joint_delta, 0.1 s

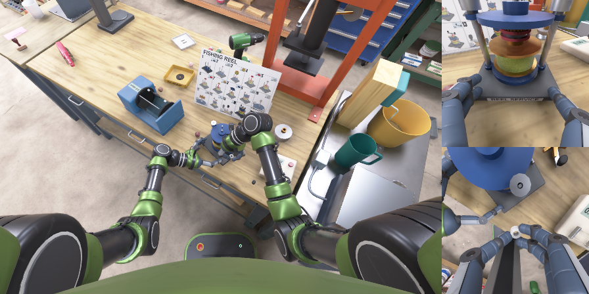R joints -14 3 104 41 -99 105, 451 -54 1026, 0 1 -100, 15 -99 -1, 6, tips 0 -13 144, 12 14 146, -12 7 144. L joints 1 5 66 66 -88 -6, 527 32 934, 56 -70 -45, -80 -60 -7, 109, tips 0 63 145, 12 -63 147, -12 -63 146. Torso joints 816. Base. Camera 93 -2 1802, 46 -1 -89, -2 -100 0

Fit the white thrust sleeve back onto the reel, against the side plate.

R502599471516455556494t500504498i500491497m500500500 L497501489488509498500t500500500i500501500m500500500 T499 B500500500
